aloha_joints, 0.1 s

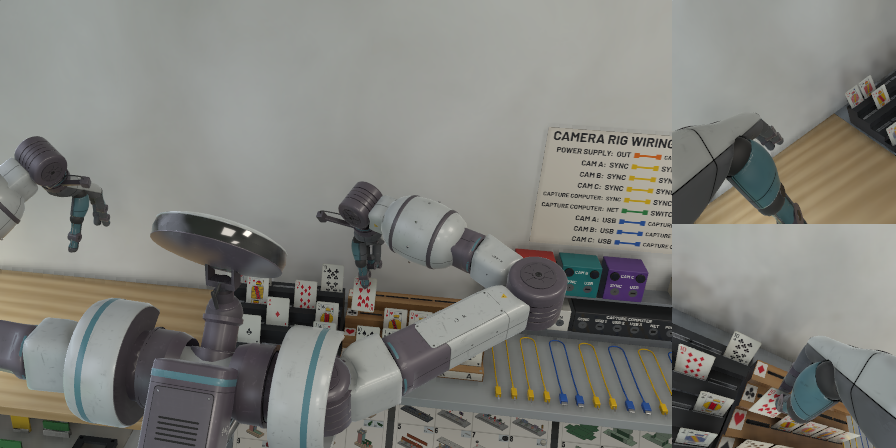R joints 146 55 -92 122 -100 94 -108, 660 -204 177, -18 -7 -98, 97 -16 -17, 0, tips 21 48 153, 25 65 155, 9 54 86. L joints 123 96 -44 128 96 -92 34, 489 450 305, 0 0 -100, -100 0 0, 119, tips 21 14 152, 30 -130 154, 6 -130 154. Torso joints 280. Camera -953 -417 1117, 88 16 -44, 20 -98 4
[2.142, 1.673, -0.776, 2.240, 1.680, -1.600, 0.598, 1.00, 0.021, 0.014, 0.152, 0.030, -0.130, 0.154, 0.006, -0.130, 0.154, 2.548, 0.957, -1.599, 2.122, -1.750, 1.645, -1.883, 0.00, 0.021, 0.048, 0.153, 0.025, 0.065, 0.155, 0.009, 0.054, 0.086, 0.280]

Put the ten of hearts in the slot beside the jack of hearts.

[2.143, 1.672, -0.774, 2.239, 1.681, -1.604, 0.597, 1.00, 0.021, 0.014, 0.152, 0.030, -0.130, 0.154, 0.006, -0.130, 0.154, 2.520, 0.999, -1.619, 2.155, -1.792, 1.618, -1.887, 0.00, 0.022, 0.051, 0.152, 0.025, 0.062, 0.154, 0.009, 0.054, 0.087, 0.279]
